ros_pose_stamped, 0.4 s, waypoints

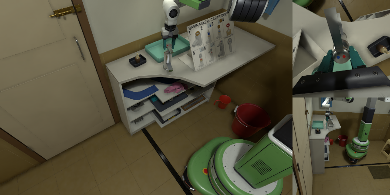R 699 34 971, 1 1 -100, 48 88 1, 45. Base. Camera 6 673 1587, 54 -35 -77, -58 -81 -4
pose: {position: {x: 0.6995, y: 0.0339, z: 0.9712}, orientation: {x: 0.248, y: 0.969, z: 0.004, w: 0.002}}
gripper: {position: 0.0445}
base: {forward: 0.0000, left: 0.0000, turn_left: 0.000}

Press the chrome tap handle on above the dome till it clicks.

pose: {position: {x: 0.7006, y: 0.0355, z: 0.9632}, orientation: {x: 0.248, y: 0.969, z: 0.004, w: 0.002}}
gripper: {position: 0.0347}
